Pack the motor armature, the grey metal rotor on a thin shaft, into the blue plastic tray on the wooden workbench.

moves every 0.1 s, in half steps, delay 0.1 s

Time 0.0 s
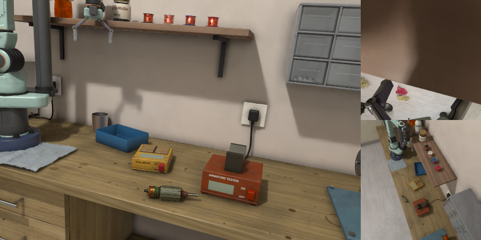C515 R432507484500600500596500528092e364453481

hold
R509500486
R527498463
R549498435500502500500
R566498412502506498500
R573502401505516495500
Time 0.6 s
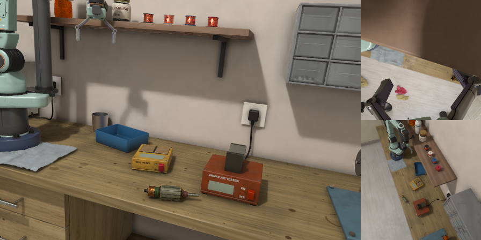C515 R438506476500600500596500528092e368453481

R573506401508530492500
R567510410508540490500
R561512419510544490500
R558518425511544488500
R557522429511544488500
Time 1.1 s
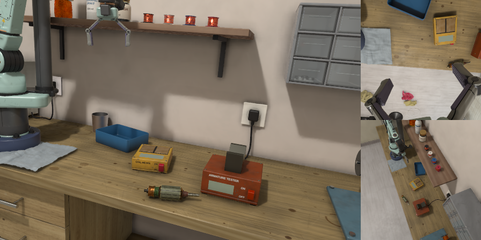C515 R453508456507600506600493503092e383456473

R556528431511544488500
R554534432511544488500
R553542434511544488500
R551548437511544488500
R547556443511544488500
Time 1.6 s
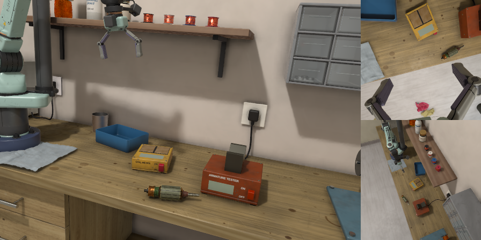C515 R465515441518598510594486469092e392461461

R542564448511544488500
R539572453511544488500
R536578459511544488500
R534582465511544488500
R532582468511544488500
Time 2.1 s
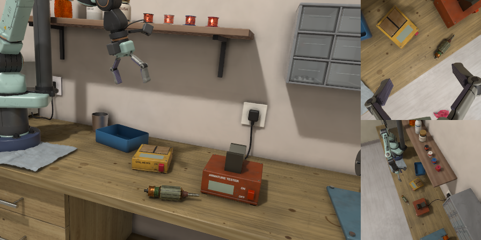C515 R474531430530595511576483438092e398468452

R532582468510544490500
R532582468510544490500
R532584468511546488500
R531584470511544488500
R531584470511544488500
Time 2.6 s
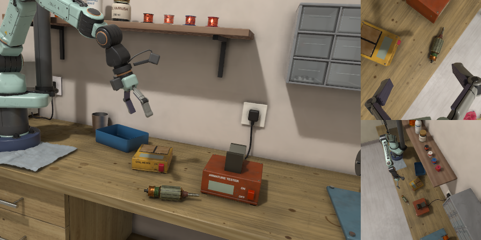C515 R481549423541591506549484414092e403475445

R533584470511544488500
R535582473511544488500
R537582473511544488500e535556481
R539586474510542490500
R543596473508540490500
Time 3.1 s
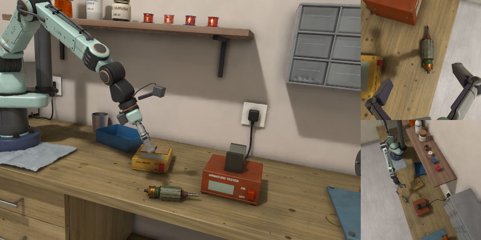C515 R489568416550587499516489402092e409487439

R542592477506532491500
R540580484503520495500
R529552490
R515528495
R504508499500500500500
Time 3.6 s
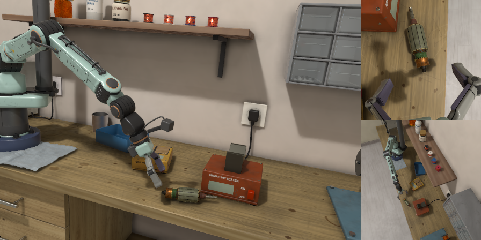C515 R497585412553585493498493400092e418504436

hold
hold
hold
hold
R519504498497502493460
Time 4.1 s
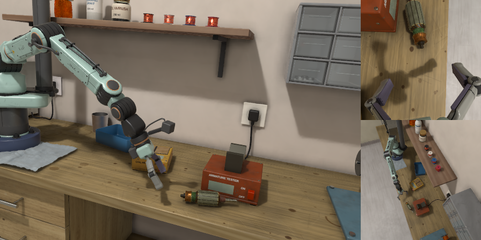C515 R497585412553585493498493400092e418505436

R538508496495504487460
R559512495491508477460
R570514491488510471464
R575516492485512468500
R574518490485512468500
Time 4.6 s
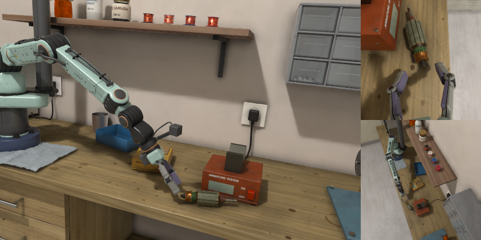C515 R508588411563576485492488401049e421512438

R563518491488510473500
R553518491492506480500
R540516495496504489500
R530512494
R519508496
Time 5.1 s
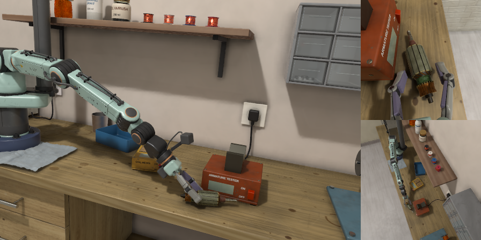C515 R520591409573564477484483403049e426528443

R511506498
hold
hold
hold
R502498500498500500460
R502498500498500500460
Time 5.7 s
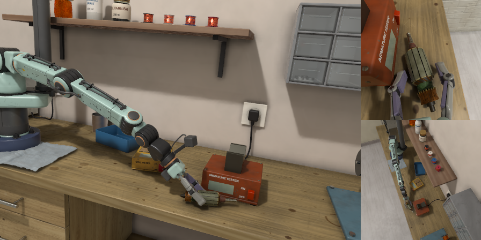C515 R522592409573564476483483403049e427535445

R500500500500500500460
R500500500
R500500500500500500460
R500500500500500500490
R500500500500500500490
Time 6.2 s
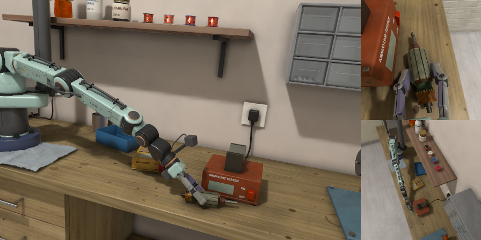C515 R522592409573564476483483403035e427535446

R500500500500500500490
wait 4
R494482501
R483462504
R461440508
R442432514
R433438514e463376473
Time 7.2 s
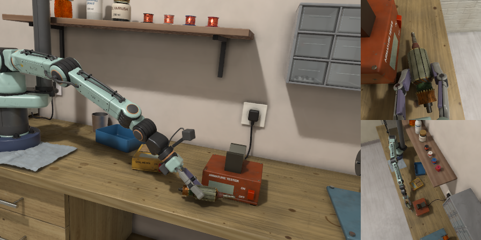C515 R519587410573564476483483403035e426524442

R437450515
R457470509
hold
R496494501
hold
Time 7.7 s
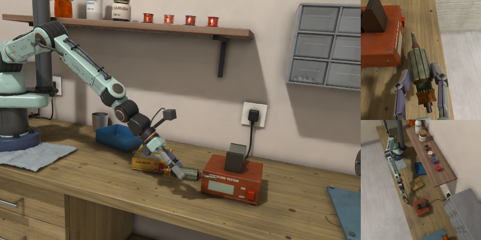C515 R508578412573564476483482403035e419504438

hold
R500498500
R498498502
R483492511
R464486525500496500500
R447482544500486500500
R440484556500472502500
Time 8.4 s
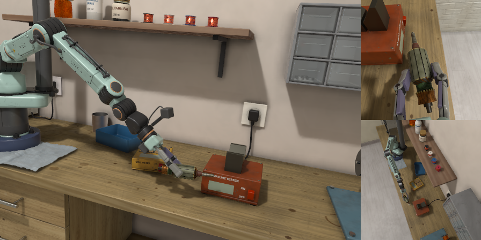C515 R506577414573564476484483403035e418501438

R447488562500462502500
R457490556497456503500
R466494552497454503500
R468494550497454503500
R470496551499454504500
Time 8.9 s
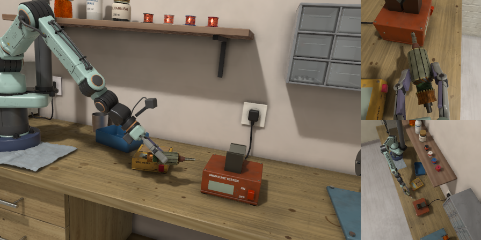C515 R495574426576565496510481402035e411492436

R472496553499456504500
R474496552499456504500e496492501
R472498551499456504500
R474498552499454504500
R474500554499454504500
